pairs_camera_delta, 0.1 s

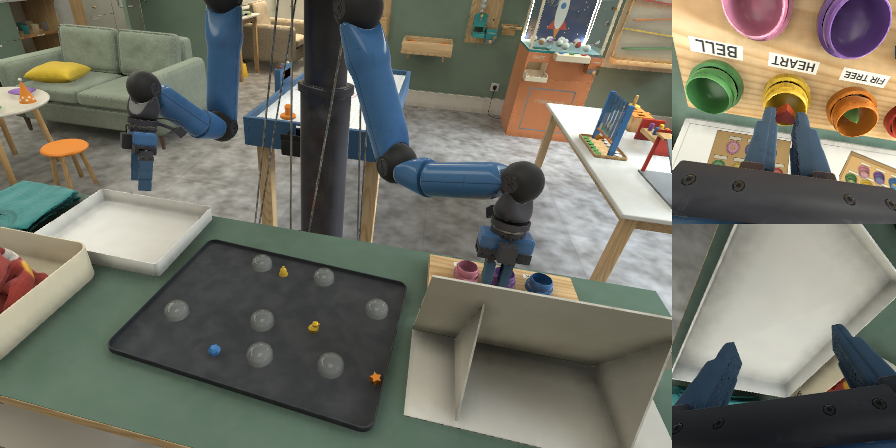R -486 -108 1026, -16 95 28, 55 32 -77, 94. L 314 129 829, -8 91 40, 97 16 -16, 19. Base. Camera 625, 4 -84 -55

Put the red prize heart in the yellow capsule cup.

R: position x=+0 y=+0 z=+0 | L: position x=+0 y=+5 z=+3 rotation rx=-0.4 ry=+0.0 rz=+0.0 grip=+15 | base forward=+0 left=+0 turn_left=+0.0
